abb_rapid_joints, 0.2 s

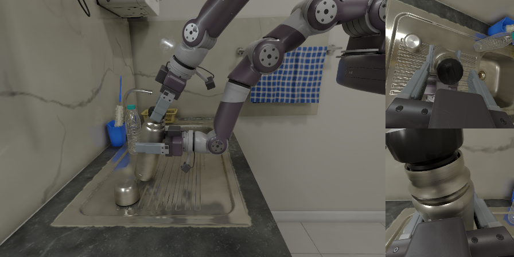R joints -6 91 24 45 5 -73 -11, 698 -145 140, 100 2 5, 1 -99 16, 70. L joints -29 60 9 63 -5 12 37, 637 -126 241, 52 -27 -81, -2 -95 31, 72. Torso joints 906. Camera 521 457 364, 4 -95 -30, -100 -3 -3
T_ROB_R: MoveAbsJ [-5.6,90.8,24.1,44.9,4.6,-72.6,-11.0], vmax, fine, tool0;
T_ROB_R: g_MoveTo 70.0;
T_ROB_L: MoveAbsJ [-29.0,60.0,9.0,62.9,-4.7,12.0,37.5], vmax, fine, tool0;
T_ROB_L: g_MoveTo 72.1;
Set_torso [906.3];

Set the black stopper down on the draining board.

T_ROB_R: MoveAbsJ [-5.6,90.6,24.2,45.0,4.6,-72.6,-11.0], vmax, fine, tool0;
T_ROB_R: g_MoveTo 59.9;
T_ROB_L: MoveAbsJ [-28.9,54.7,18.7,61.7,-17.1,3.2,38.3], vmax, fine, tool0;
